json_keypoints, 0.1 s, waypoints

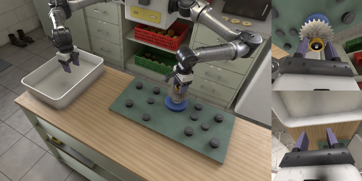R 602 -151 191, 0 0 -100, -100 -6 0, 55. L 417 376 151, 0 0 -100, -65 -76 0, 53. Base. Camera 1103 520 813, -60 -35 -72, -50 87 0
{"right": {"points": [601.8, -150.7, 311.3, 639.4, -148.7, 191.3, 564.5, -153.2, 191.2]}, "left": {"points": [416.3, 375.7, 270.6, 393.0, 348.1, 150.5, 440.3, 403.4, 150.6]}, "base": [0.0, 0.0, 0.000]}

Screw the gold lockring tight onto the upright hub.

{"right": {"points": [602.7, -151.0, 311.6, 639.6, -148.9, 191.4, 564.7, -152.7, 191.7]}, "left": {"points": [416.5, 375.6, 270.4, 418.5, 339.5, 150.3, 414.7, 412.2, 150.4]}, "base": [0.1, 0.0, 0.000]}
